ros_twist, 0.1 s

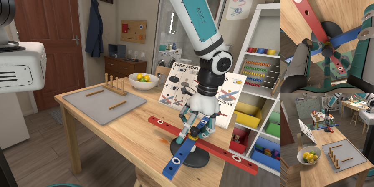R 608 -241 864, 0 0 -100, 50 -87 0, 39, tips 0 -28 146, 112 -36 130, 16 22 147, -16 22 147, -112 -36 130. Base. Camera 198 -474 1175, 50 77 -40, 85 -51 8

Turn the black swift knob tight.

twist: {linear: {x: 0.000, y: 0.000, z: 0.000}, angular: {x: 0.00, y: 0.00, z: 0.00}}
gripper: {position: 0.039}
thumb: {thumb_x: 0.000, thumb_y: 0.000, thumb_z: 0.000}
index: {index_x: 0.000, index_y: 0.000, index_z: 0.000}
middle: {middle_x: 0.000, middle_y: 0.000, middle_z: 0.000}
ring: {ring_x: 0.000, ring_y: 0.000, ring_z: 0.000}
little: {little_x: -0.001, little_y: -0.003, little_z: -0.015}
cmd_vel: {linear: {x: 0.000, y: 0.000}, angular: {z: 0.00}}
